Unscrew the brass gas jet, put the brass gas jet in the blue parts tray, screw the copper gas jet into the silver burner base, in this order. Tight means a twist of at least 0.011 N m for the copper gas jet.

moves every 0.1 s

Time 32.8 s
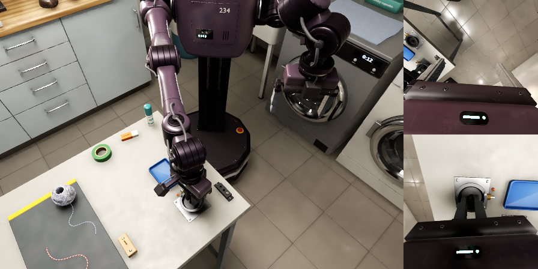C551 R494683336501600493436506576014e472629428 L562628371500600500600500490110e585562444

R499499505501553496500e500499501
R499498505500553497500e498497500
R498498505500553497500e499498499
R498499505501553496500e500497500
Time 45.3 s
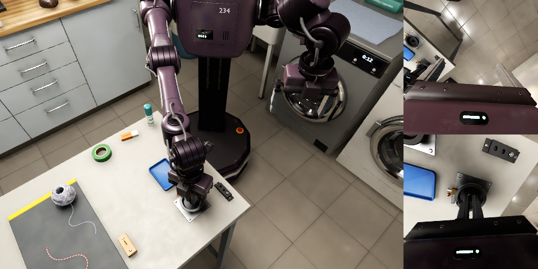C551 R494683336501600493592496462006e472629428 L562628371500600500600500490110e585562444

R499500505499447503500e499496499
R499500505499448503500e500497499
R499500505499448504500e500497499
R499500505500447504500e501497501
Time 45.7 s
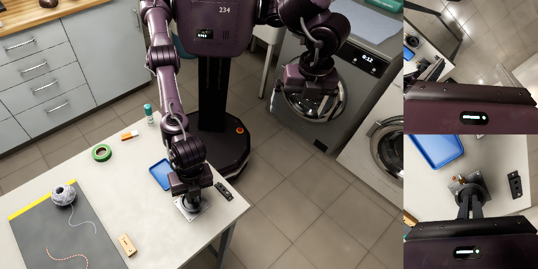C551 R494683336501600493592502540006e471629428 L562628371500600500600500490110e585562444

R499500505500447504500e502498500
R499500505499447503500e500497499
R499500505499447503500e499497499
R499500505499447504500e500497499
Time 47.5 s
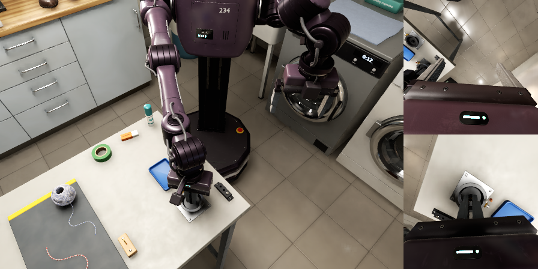C551 R494683336501600493403503523006e472628428 L562628371500600500600500490110e585562444

hold
hold
hold
hold
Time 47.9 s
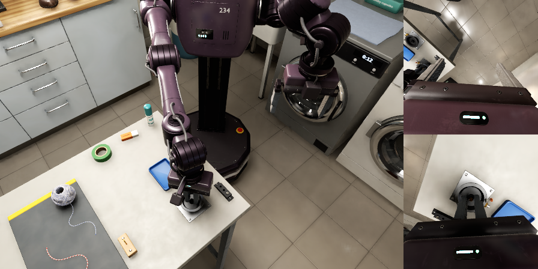C551 R494683336501600493403503524014e472628428 L562628371500600500600500490110e585562444

R499498505500512499500
R498498505500533497500
R498499504500548497500
R499500504501553497500
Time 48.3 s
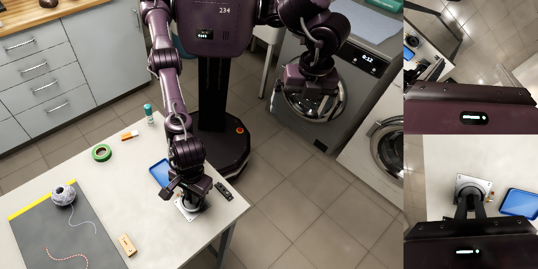C551 R494683336501600493422505562014e473632429 L562628371500600500600500490110e585562444

R499498504500553497500
R498498505500552496500e504501501
R498499505501552496500e499498501
R498499504501552497500e497495500
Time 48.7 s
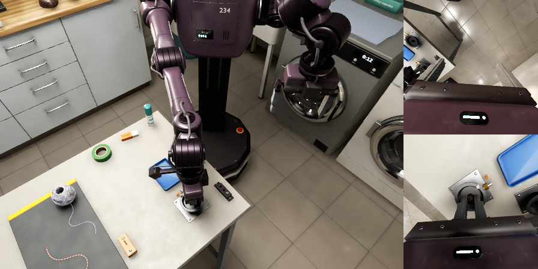C551 R494683336502600493491507599014e475631429 L562628371500600500600500490110e585562444

R498499504501553497500e499495500
R498499505500553496500e501496498
R499498505500553496500e501496499
R499499505501553497500e498494499
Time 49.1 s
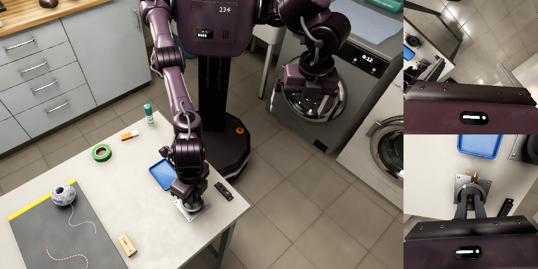C551 R494683336502600493566504575014e475631429 L562627371500600500600500490110e585561444

R498500504501553497500e497496499
R497499503500553496500e499496498
R498499505500553496500e501497499
R499499505501553496500e499497501
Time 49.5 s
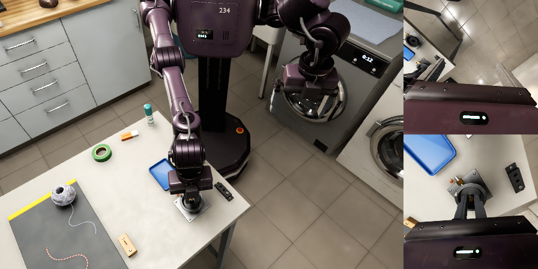C551 R494683336501600493600499505014e475631429 L562627371500600500600500490110e585562444

R499499505501552496500e498496499
R498499504500553496500e500496498
R498499504500553496500e501497500
R499500505501553496500e499497500
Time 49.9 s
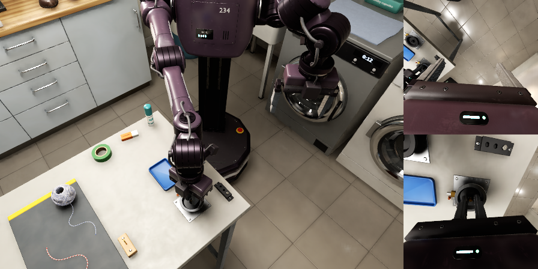C551 R494683336501600493573494432014e475631429 L562628371500600500600500490110e585562444

R499499504501552497500e497496500
R498498504500553497500e499497498
R498499504500553496500e500498500
R499499505500553496500e500496498
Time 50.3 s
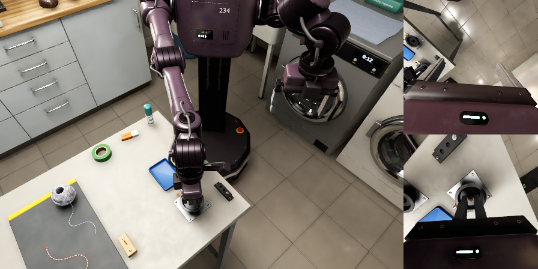C551 R494683336501600493501493400014e475631429 L562627371500600500600500490110e585562444

R498500505501553496500e499496499
R498499504500553496500e500496498
R498499504500541497500e499497498
R499498504500519499500e498497499
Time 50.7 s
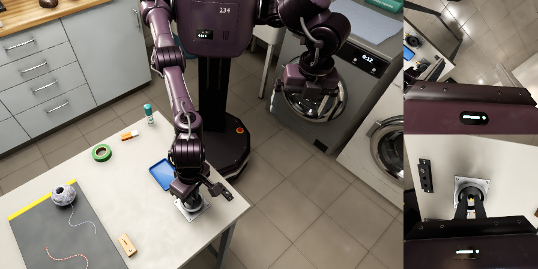C551 R494683336502600493434496425014e475630429 L562627371500600500600500490110e585562444

hold
hold
hold
hold
R498499505500500500494
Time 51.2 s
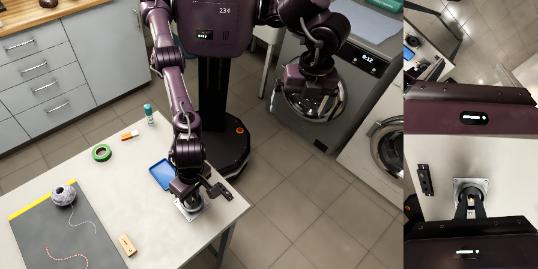C551 R494683336501600493431496428014e475631429 L562628371500600500600500490110e585562444

hold
hold
R499499504
R499499504500500500497
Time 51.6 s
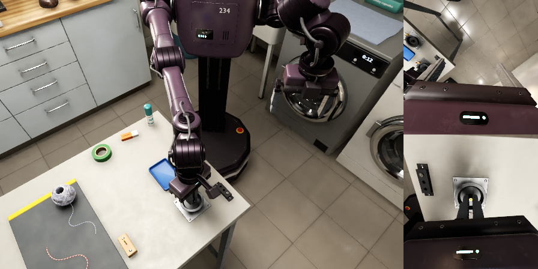C551 R494683336501600493431496428007e475631429 L562628371500600500600500490110e585562444

hold
R499499505500496500500
R500499505499478501497
R499499504499458502500
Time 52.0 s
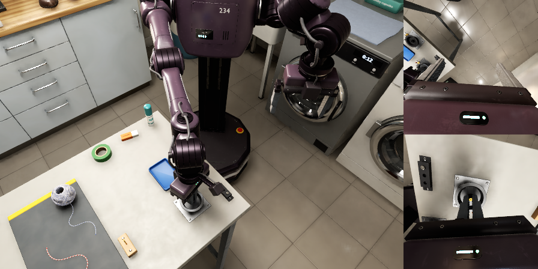C551 R494683336501600493449495414006e474632429 L562628371500600500600500490110e585562444

R499499505499448503500
R500499505499447503500
R500499505500447504500
R500499505500447504500e499484498
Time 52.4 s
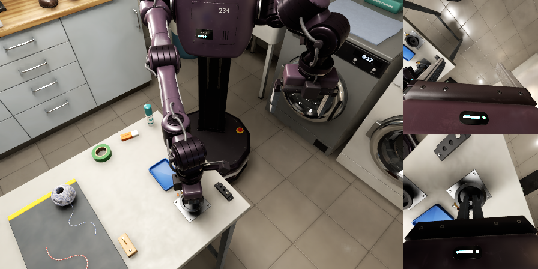C551 R494683336501600493527493404006e472629428 L562627371500600500600500490110e585562444

R500499505499447503500e500499499
R500499505499447503500e499501500
R500499505499448503500e500497499
R500499505500448503500e502497501
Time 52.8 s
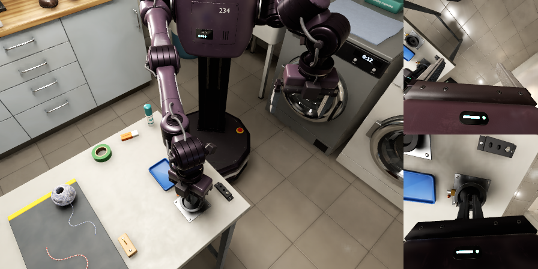C551 R494683335501600493588495453006e472629428 L562628371500600500600500490110e585562444

R500499505500447504500e502497501
R499499506499447504500e500498500 Le497501496
R499500506499448503500e498498499
R499500506499448503500e499497499
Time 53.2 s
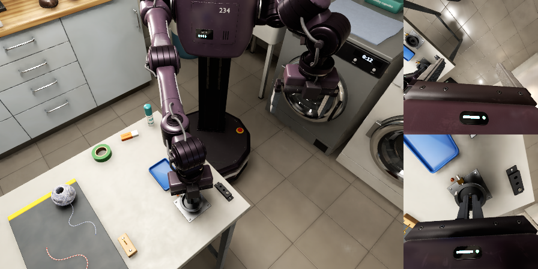C551 R494683335501600493595501531006e472629428 L562628371500600500600500490110e585562444

R499500506500447504500e501498501
R499500505500447504500e502497501
R499500505500448503500e501497501
R499500505499448503500e498498500
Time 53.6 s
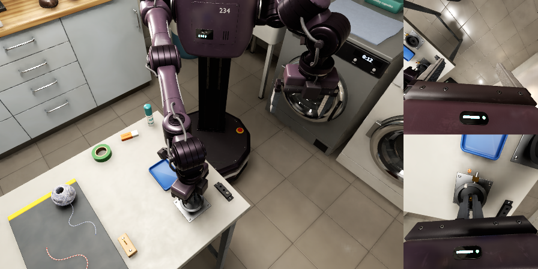C551 R494683336502600493544505590006e472629428 L562627371500600500600500490110e585562444

R499500505499447504500e500498500
R499500505499447504500e500498500
R499500505499448504500e500497499
R499500505499448503500e499498499
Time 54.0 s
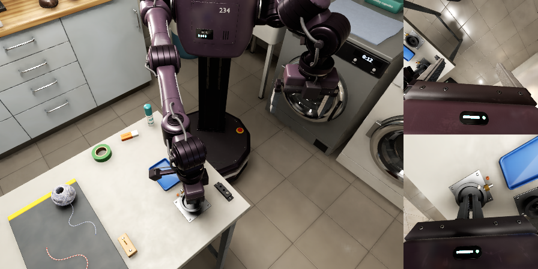C551 R494683336501600493466507594006e472629428 L562628371500600500600500490110e585562444

R499500505499447503500e500500499
R499500505499447504500e501499499
R499500505499448504500e501498499
R499500505500451503500e501498501
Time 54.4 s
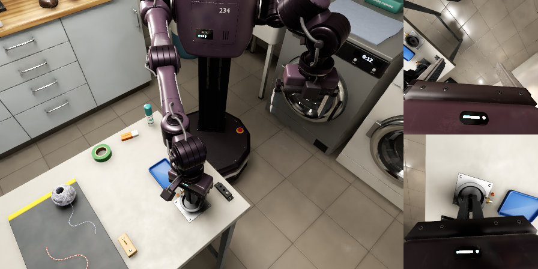C551 R494683336501600493409504541006e472629428 L562628371500600500600500490110e585562444

R499500505500469502500e501497500
Re499496500
hold
hold
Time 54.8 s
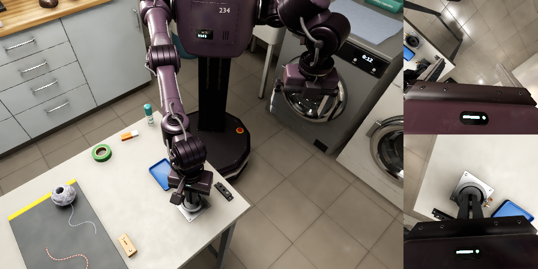C551 R494683336501600493403503524006e472629428 L562628371500600500600500490110e585562444

R499500504500500499510
R499500504500500499508
hold
R499500504500501500500
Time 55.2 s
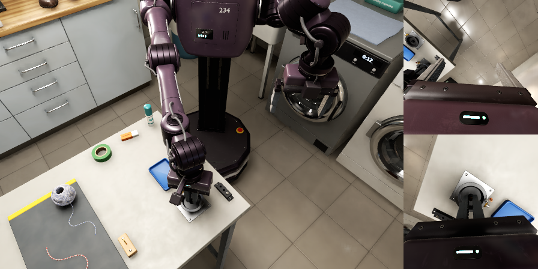C551 R494683336502600494403503523014e472628428 L562627371500600500600500490110e585562444

hold
hold
R498497505499504500500
R498498505500522499500e501503501
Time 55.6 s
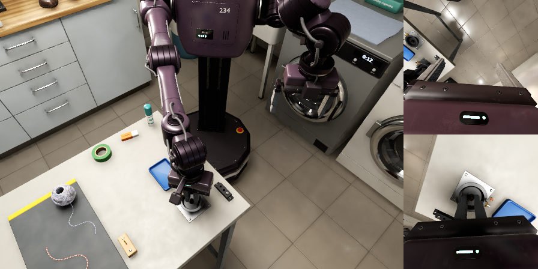C551 R494683336501600493405503530014e472629428 L562628371500600500600500490110e585562444

R498500505501542497500e501496500
R499498504500551496500e501500499
R498498504500553496500
R498499505501553496500
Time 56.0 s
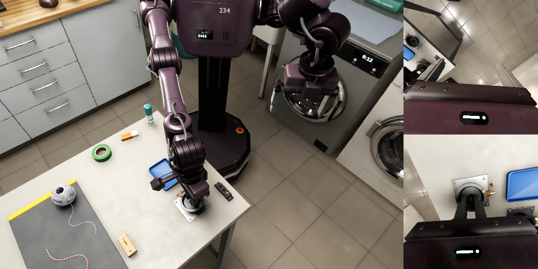C551 R494683336502600493452507588014e472631428 L562628371500600500600500490110e585562444

R499500505501553497500
R499499505500553497500
R499498505500552497500e504497500
R498499504501552497500e499491500
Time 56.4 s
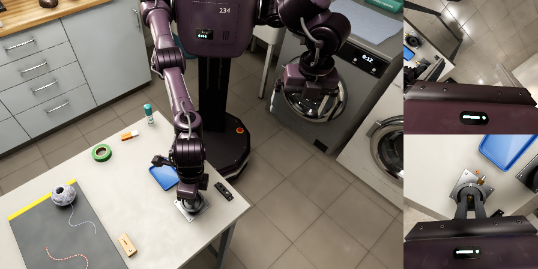C551 R494683336501600493531506595014e475632429 L562628371500600500600500490110e585562444

R498499504501553496500e498493498
R498499504501553496500e498496500
R498499505501553496500e500496500
R498498504500553497500e500496500
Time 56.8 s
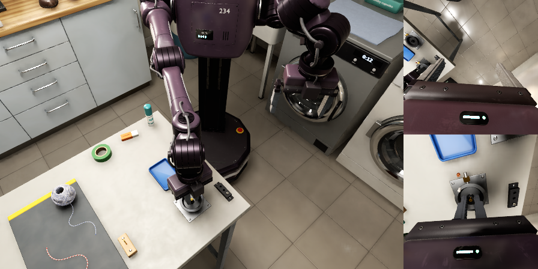C551 R494683336502600493590501543014e475631429 L562627371500600500600500490110e584562444

R499499505500552497500e501496499
R499500505501552496500e498496499
R498499504501553496500e497496500
R497499504500553496500e500497498
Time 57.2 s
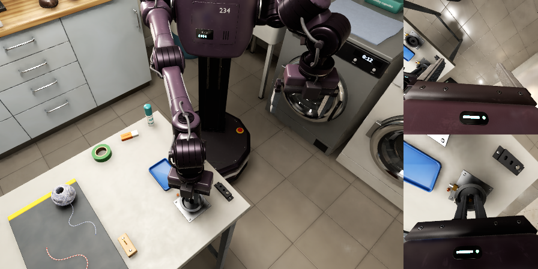C551 R494683336501600494594497466014e475631429 L562628371500600500600500490110e585562444

R498499504500553496500e501497500
R499499505501553496500e499495499
R499499505501553497500e497497499
R498499504500553497500e499497498
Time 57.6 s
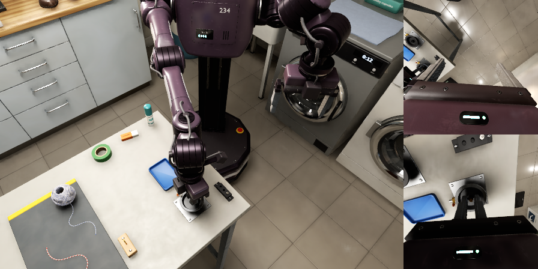C551 R494683336501600494541494409014e475631429 L562628371500600500600500490110e585562444

R498499504500553496500e501497500
R499498504500553496500e500496499
R499499504501553496500e497497500
R498499504500553496500e500497499
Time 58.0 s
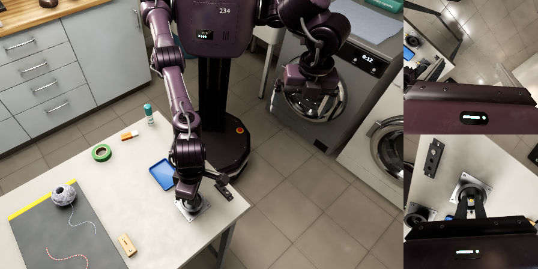C551 R494683336501600494462495408014e475630429 L562628371500600500600500490110e585562444

R498499505500549497500e501497499
R499499505500530498500e500497499
R498499504500511499500e498497499
Re498496499
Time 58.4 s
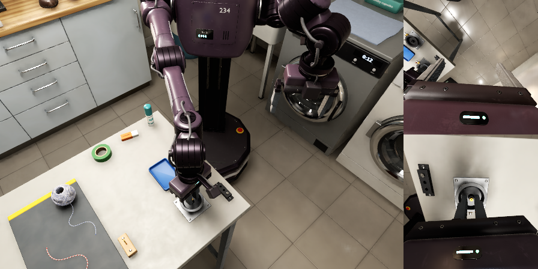C551 R494683336501600493430496428014e475631429 L562628371500600500600500490110e585562444

hold
hold
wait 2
R499499505500500500494
hold
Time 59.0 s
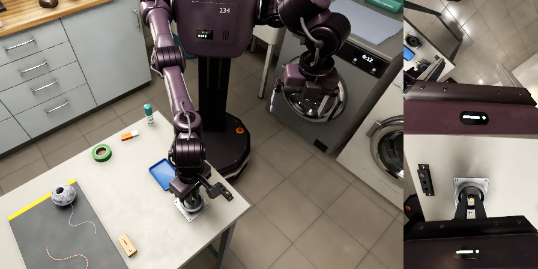C551 R494683336501600493431496428014e475631429 L562628371500600500600500490110e585562444

hold
R498499504
hold
R499499505500500500497
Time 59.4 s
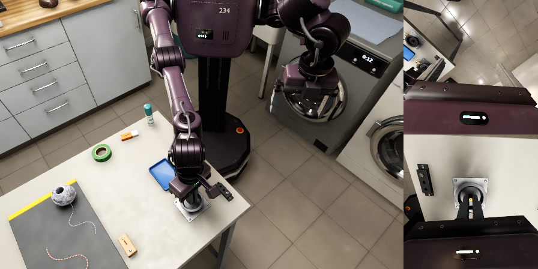C551 R494683336501600493431496428007e475631429 L562628371500600500600500490110e585562444

hold
hold
R499499505500488500500
R499499505500466502500
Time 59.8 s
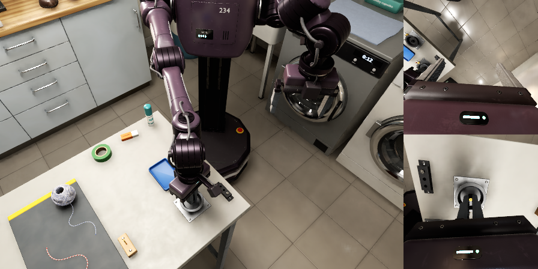C551 R494683336501600493441495419006e475631429 L562628371500600500600500490110e585562444

R499499505499452503500
R499499505499448503500
R499499505499447503500
R499499505500447504500e496483498
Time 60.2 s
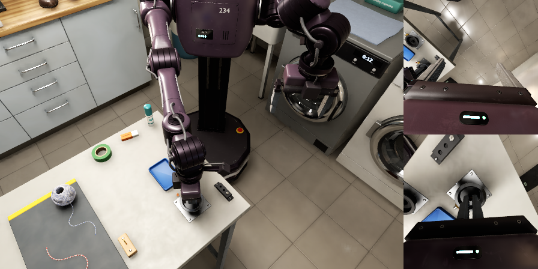C551 R494683336502600493517493402006e472632428 L562628371500600500600500490110e585562444

R499499505500448504500e499487499
R499499505499448503500e499495498
R499499505499447503500e499497499
R499499505499447504500e501498499
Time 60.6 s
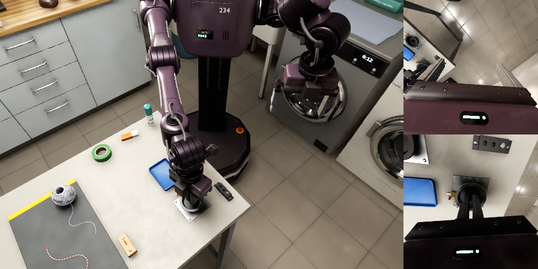C551 R494683336501600493583495444006e471629428 L562627371500600500600500490110e585562444

R499499505499448504500e501498499
R499499505500448503500e500496501
R499499505500447503500e502496500
R499499505499447504500e499497500
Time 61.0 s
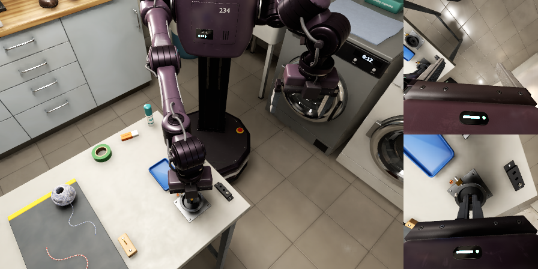C551 R494683336501600493598500521006e472629428 L562627371500600500600500490110e585562444

R499499505499447504500e501497499
R499499505500447503500e501495501
R499499505499447503500e500496498
R499499505499447504500e500498500
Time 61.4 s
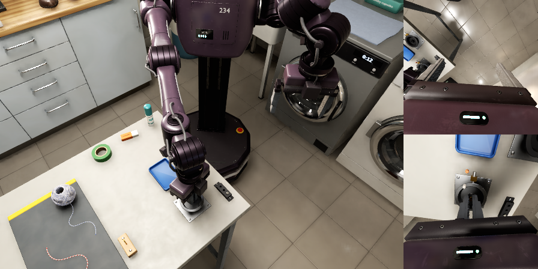C551 R494683336502600493552505585006e472629428 L562628371500600500600500490110e585562444

R499499505499448504500e500498500
R499499505499448503500e500498499
R499499505499447503500e499497499
R499499505499447504500e499496500
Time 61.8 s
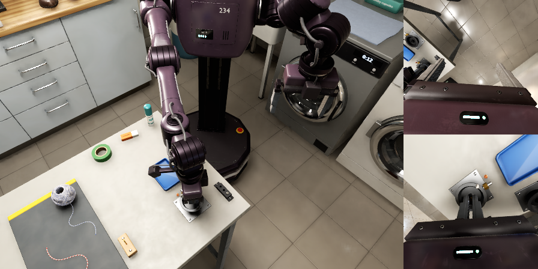C551 R494683336502600493475507597006e472629428 L562628371500600500600500490110e585562444

R499499505499447504500e501497499
R499499505499447503500e500497499
R499499505499448503500e500497499
R499499505499448504500e501497499
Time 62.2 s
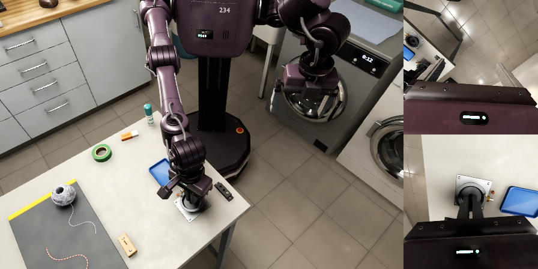C551 R494682336501600493413505549006e472629428 L562628371500600500600500490110e585562444

R499499505499459503500e501496498
R499499505500480501500e501495499
Re499494500
hold
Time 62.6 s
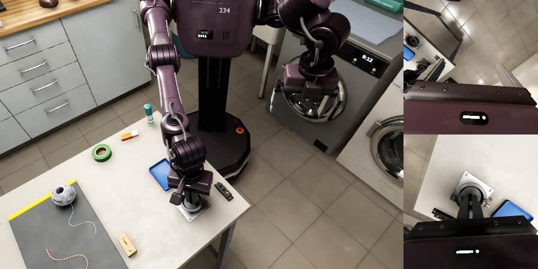C551 R494682336501600493403503523006e472628428 L562628371500600500600500490110e585562444

hold
hold
R499499505500500500508
hold
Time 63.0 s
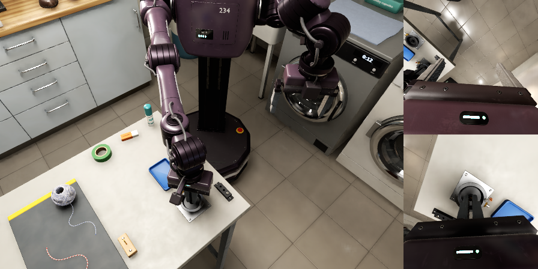C551 R494682336501600493403503524006e472628428 L562627371500600500600500490110e585562444

hold
hold
hold
hold
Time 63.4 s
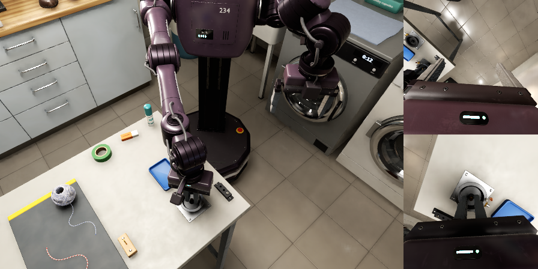C551 R494683336501600494403503523014e472627428 L562628371500600500600500490110e585562444

R498499504500512499500
R498499504500534497500
R499499505500548497500
R499500505501552497500
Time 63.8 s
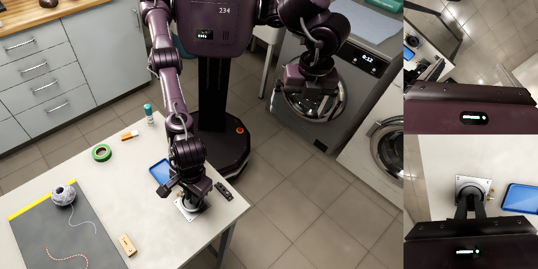C551 R494683336501600494428505570014e473631428 L562628371500600500600500490110e585562444

R498499504500553497500
R498498504500553497500
R499500505501552496500e501495501
R498498505500552496500e500499499
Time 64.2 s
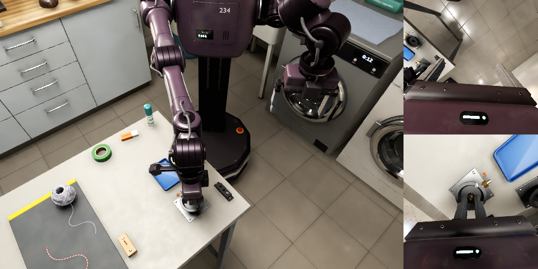C551 R494683336502600493501507600014e475630429 L562628371500600500600500490110e585562444

R497500505501552497500e498500501
R499499504501553497500e498495500
R498499504501553496500e499495500
R498498504500553496500e501495499
